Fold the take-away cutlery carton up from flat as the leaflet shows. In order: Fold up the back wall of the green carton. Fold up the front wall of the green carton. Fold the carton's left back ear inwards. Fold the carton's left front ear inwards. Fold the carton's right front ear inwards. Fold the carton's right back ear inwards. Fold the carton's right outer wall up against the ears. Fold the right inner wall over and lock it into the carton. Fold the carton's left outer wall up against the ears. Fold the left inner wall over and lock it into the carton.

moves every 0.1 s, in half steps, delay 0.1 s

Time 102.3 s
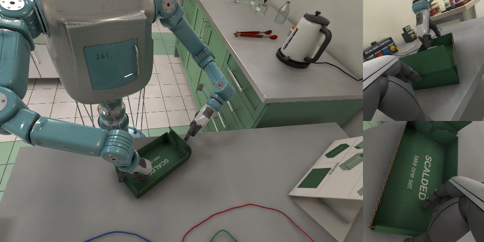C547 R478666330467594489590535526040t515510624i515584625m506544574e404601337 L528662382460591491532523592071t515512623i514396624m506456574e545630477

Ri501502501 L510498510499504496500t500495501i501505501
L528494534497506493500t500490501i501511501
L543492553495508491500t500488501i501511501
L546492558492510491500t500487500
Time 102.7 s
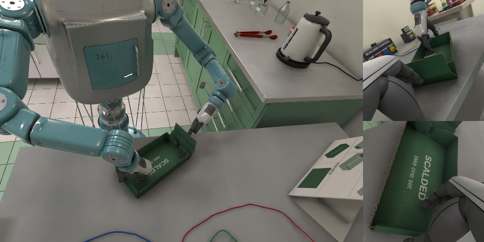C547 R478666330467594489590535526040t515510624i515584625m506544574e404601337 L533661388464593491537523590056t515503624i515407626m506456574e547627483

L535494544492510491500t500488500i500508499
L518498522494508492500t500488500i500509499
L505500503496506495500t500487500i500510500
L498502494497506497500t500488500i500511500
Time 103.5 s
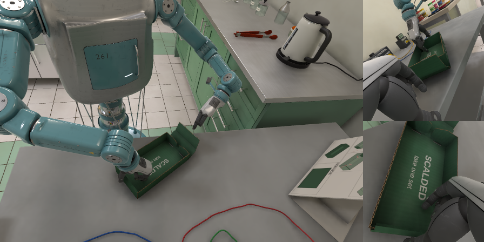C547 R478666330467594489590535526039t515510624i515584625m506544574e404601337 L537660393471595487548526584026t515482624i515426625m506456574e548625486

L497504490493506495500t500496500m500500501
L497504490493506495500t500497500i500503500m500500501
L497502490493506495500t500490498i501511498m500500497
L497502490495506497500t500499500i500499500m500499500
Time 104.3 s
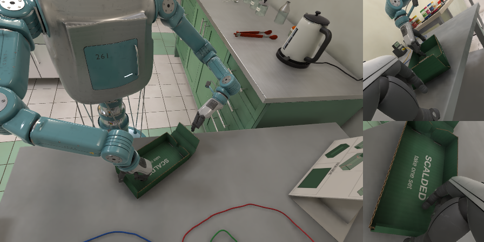C547 R478666330467594489590535526039t515510624i515584626m506544574e404601337 L536661389476595480557530577020t515477624i515429625m506456574e546627483

L498502491495506497500t500501500
L498502491495506497500
L497502493495504497500
L497502493495504497500
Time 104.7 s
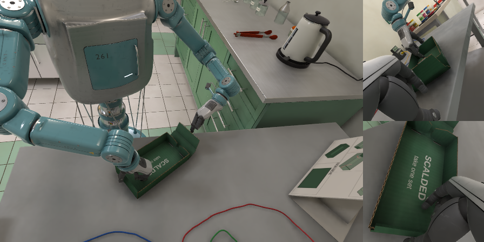C547 R478666330467594489590535526039t515510624i515584626m506544574e404601337 L535662388477595478560532573020t515478624i515429625m506456574e546628482

Ri501502500 L497504493496504498500
L495504491496504498500
L485504481497502500500
L466506468497502503500
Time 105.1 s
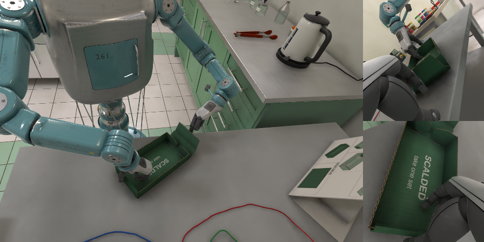C547 R478666330467594489590535526039t515510624i515584626m506544574e404601337 L534662385478594475563533571020t515478624i515429625m506456574e545629480

L457498460495500504500
L460482463494500505500
L462472466494500505500
Ri500503500 L464472468495500504500
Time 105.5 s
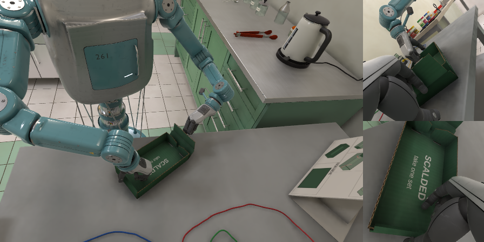C547 R478666330467594489590535526039t515510624i515583625m506544574e404601337 L525659378475593472562538569020t515478624i515429625m506456574e543632475

L466476468497500503500
L469480471497500503500i500499500
L473490473
Ri500504500 L473502476500500503500
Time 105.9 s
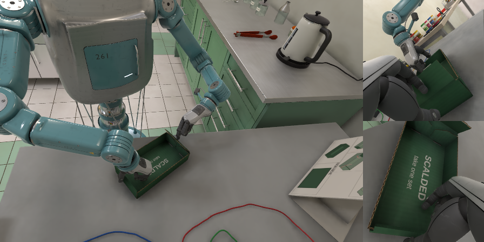C547 R478666330466594489590535526039t515510624i515583625m506544574e404601337 L519655372473592470561540568020t515478624i515429625m506456574e542633470

L474514475503500497500i500498500
L476524476511500491500
L481528482517500483500
R492518499 L487524487524500478500
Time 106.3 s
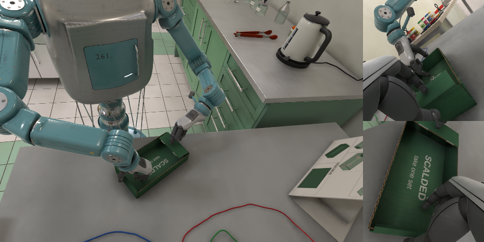C547 R478666330466594489590535526039t515510624i515583625m506544574e404601337 L514659367478595476563532571021t515478624i515428625m506456574e540633464

L494518492527500476500
Ri500504501 L498514494528500475500
L499510496525500477500
Ri500505501 L500506497522500480500i499500501
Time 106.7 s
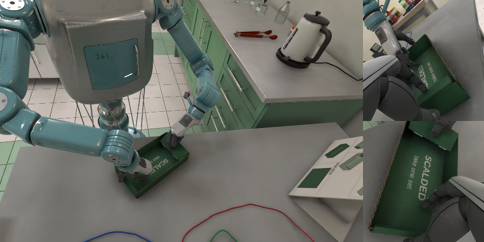C547 R478666330467594489590535526039t515510624i515583625m506544574e404601337 L514662367495600495567507574021t515478624i515428625m506456574e542630455

L502506499516500485500
L500504497508500491500
hold
Ri500506500
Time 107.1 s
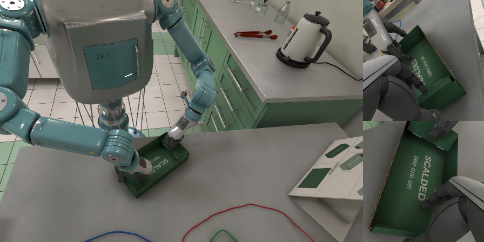C547 R478666330467594489590535526039t515510624i515583626m506544574e404601337 L514663367503600502567496574021t515478624i515428626m506456574e542628451

hold
Lt500498500i500503499
R493516501 Lt500495500
R493514501 L502504496
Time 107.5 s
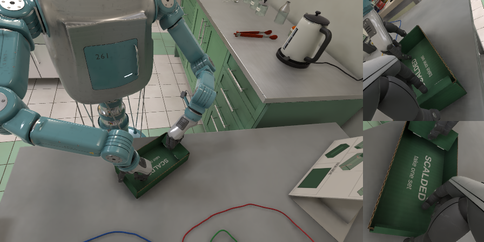C547 R478666330466594489590535526039t515510624i515583626m506544574e404601337 L514663367502600502567497574018t515476624i515430625m506456574e542628451

R493512501i501506499 L501506494501502502500t500496500
L501504494t500496500i500499500
Ri501506499 L502504496500504500500i500499500
L502504499t500501500
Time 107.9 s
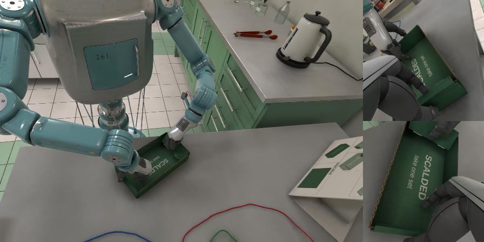C547 R478666330466593489590536526040t515510624i515585625m506544574e404601337 L514663367502600503568497573014t516472624i515430625m506456574e542628450

L503504500498504501500t500496499i501507499m500500499
R497512503i500504501 L504504502498504501500m500500497
L504506502498504501500t500495499
L503506503498504501500t500495499m500500497
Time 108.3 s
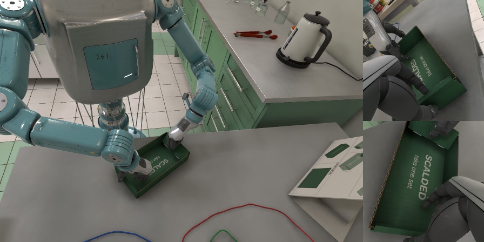C547 R478666330466593489590536526040t516510624i515584625m506544574e404600337 L515664367501600501570498571010t516470624i516433625m506456572e542628450

L503506503500504503500i500505499m500500498
L504504502500504503500t500495499i500506499m500500498
L504504502498504501500t500495499i500507499m500500498
Lt500494499i501508499m500500497
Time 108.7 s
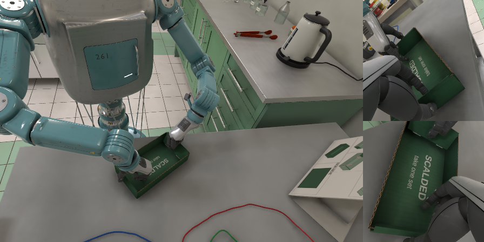C547 R478666330466593489590536526040t516509624i515584625m506544574e404600337 L515665367500600500572500569005t516466623i515435625m506456570e542628451

L503502500500502500500t500494499i501509498
Lt501493498i502510497m500499498
L500502500t501492498i502511497m500499498
Ri501504500 Lt501491497i502512496
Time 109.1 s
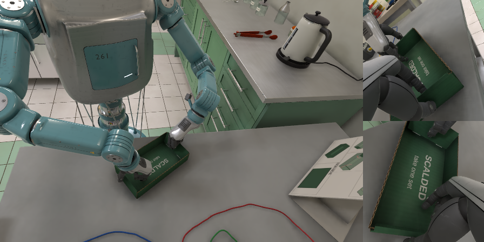C547 R478666330466593489590536526040t516509624i515584625m506544574e404600337 L515665368500600500573500569002t516464623i516437625m507456567e542628451

Lt501490497i502513496m500500498
Lt501489497i502514496
Lt501488496i502515495m500500498
Lt501487496i502515495
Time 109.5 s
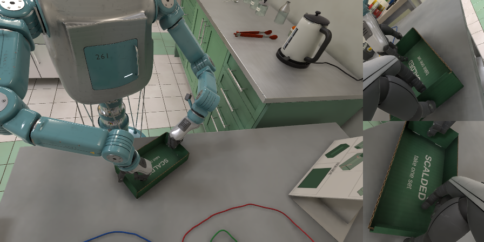C547 R478666330466593489590536526039t515510624i515584625m506544574e404600337 L515665368500600500573500569001t516463623i516439625m507456565e542628451

Ri500505500 Li502516495
L503502500m500499499
L507504502
L508506504492500509500t501487496i503516494
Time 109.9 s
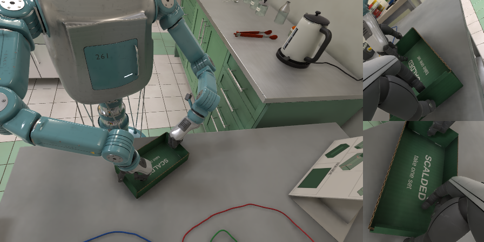C547 R478666330466593489590536526040t515510624i515584625m506544574e404600337 L516665368500600500573500569000t516461622i516440625m507455563e542628452

L508506504482500519500
L508508504477500526500
L505510503477500526500t500491497i502517493
L504516502482500519500
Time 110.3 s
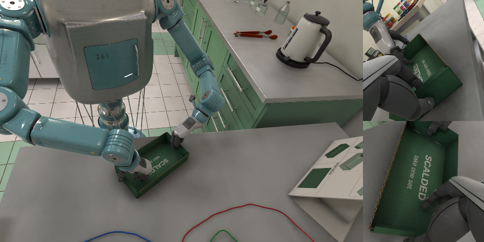C547 R478666330466593489590536526040t515510624i515584625m506544574e404600337 L517666369484598486571521567000t517457621i517441625m507455563e541631459

L502522499
L499530498498500501500t500495499
L499540498
L499544498t500492497i501515494
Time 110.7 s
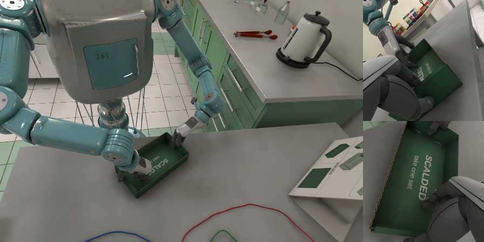C547 R478666330466593489590536526040t515510624i514584625m506544574e404600338 L517667368480596480570528566000t517457621i517442625m507454562e540633461

L500546500
L500548500
Ri502503501
hold
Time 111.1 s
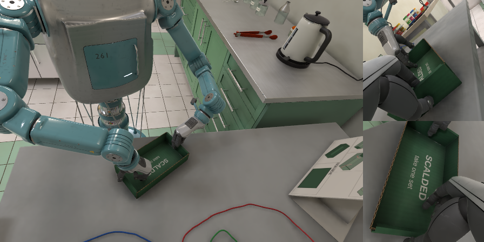C547 R478666330466593489590536526040t515510624i514584625m506544574e404601338 L517667368480596480570528565000t517456620i516441625m507453563e540633461

hold
R497514500503498503500
Ri502504500
hold
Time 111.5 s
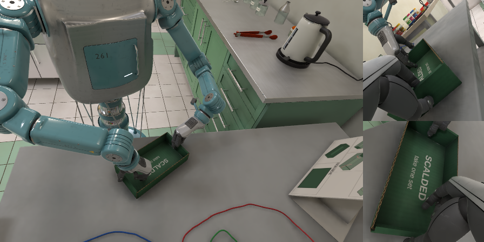C547 R478666330466593489590536526040t515510624i515584626m506544574e404601338 L517667368480596480570528565000t517456620i516441625m507453563e540633461

Rt500495500i503510499 L499540498t500495499i502510497
R494514499t500489500i503517499 L496532498t500499500i500502500m500500501
R493514498t499484500i503523498 L495520497t500501500i500499500
R492514499t500482499i504531494 L493510498t500501500i499499500
R490516500i503533490 L492502496t500502500i500498499
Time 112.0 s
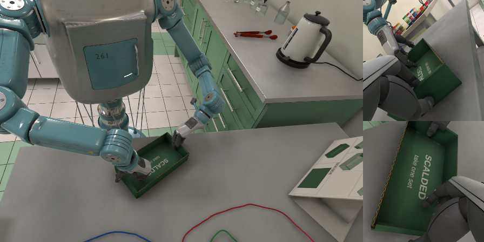C547 R477665330466593489590536526054t515497625i516587627m506544574e403600337 L517667368481596481570527566000t517458621i516440625m507453563e540633461

R491512502i503531489 L492498496t500502500i500498500
R493502503i502526489 L495494497t500510502i500492500m500501503
R494482502i501516492 L497486497t500520503i499487501m500501504
R494460499i500509495 L499470498t500530502i499482500m500503505
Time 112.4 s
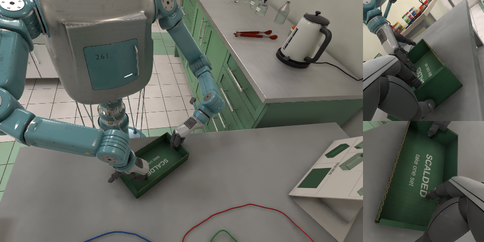C547 R475665330465593490589536527076t516488623i518615620m506544574e402600337 L516666368481597482570526566005t516464622i516435625m507454565e541633461

R493440498i498496502 L500448500t500528501i500481500m500501504
R492434499500500500500i497489505e488462489 L500432503502498499500t499522500i500481500m500501505
R486436501502498496500i498489505 L499430514503490497500t499517500i500481500m499501505
R473442504504494489500 L497434528508482494500t499516500i500485500
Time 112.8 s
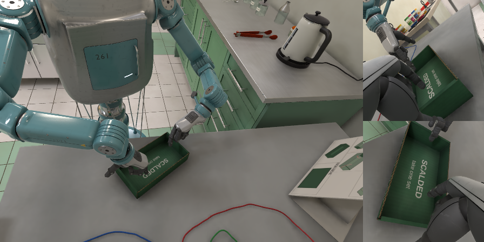C547 R474652329465593489589536527075t515488623i516611622m506544574e398593334 L516655369482597483569525567047t515496624i515412625m507456571e544629461

R456446510508488478500i499497501 L496440542511474491500t500514499i500486498
R447450514510484471500 L493446549512468490500m500500501
R447462514512486470500 L494458546512468490500
R459472513511488476500 L496470537512476493500
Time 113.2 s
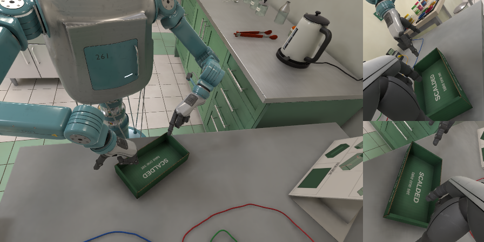C547 R465641332482598492591520536072t515488623i515606624m506544574e381592334 L515642378491599487556515581069t515511623i515396624m506457574e549625467

R477488506507494487500 L498486520507486497500t500501500
hold
R500502500
hold
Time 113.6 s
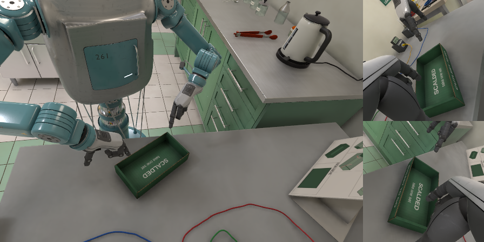C547 R461638333491600496591510540072t516488623i515606624m506544574e375592335 L515640381495599491549510587071t515512623i515395624m506457574e550624468

L500500500
hold
hold
L500500500
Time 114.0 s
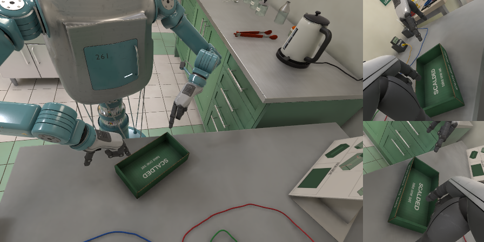C547 R461638333491599496591510540072t516488623i515606624m506544574e375592335 L515640382495599491549510587071t515512623i515395624m506457574e550624468

hold
hold
L500500500
hold
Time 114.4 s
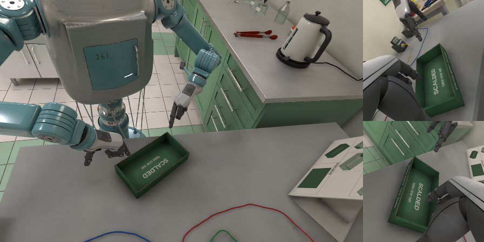C547 R461638333491599496591510540072t516488623i515606624m506544574e375592335 L515639382495599491549510587071t515512623i515395624m506457574e550624468

hold
hold
hold
hold
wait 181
done
